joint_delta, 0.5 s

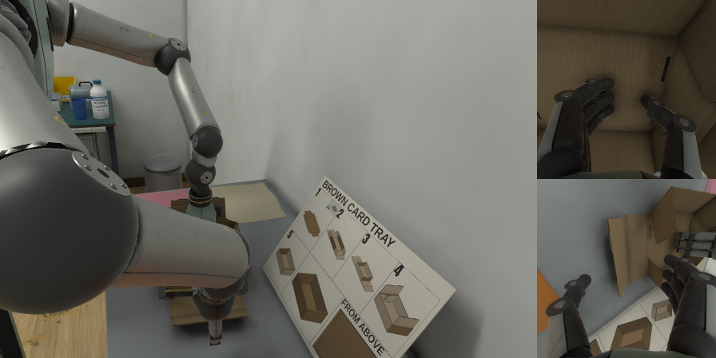R joints 62 76 -107 115 -29 2 38, 364 -252 90, 11 54 -84, 15 82 55, 105, tips 0 -63 145, 23 60 147, 0 60 147, -23 61 147. L joints 75 10 -121 90 -56 -15 69, 417 29 20, 0 0 -100, 19 98 0, 37, tips 0 29 144, 23 -26 146, 0 -25 146, -23 -25 146. Torso joints 855. Base. Camera 202 -793 670, 39 80 -45, 91 -41 8

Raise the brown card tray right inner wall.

R490483499489510495501470t500512500i500478500m500479500r500478500 L489498493487513498490503t500501501i500499501m500498501r500497501 T499 B500500500
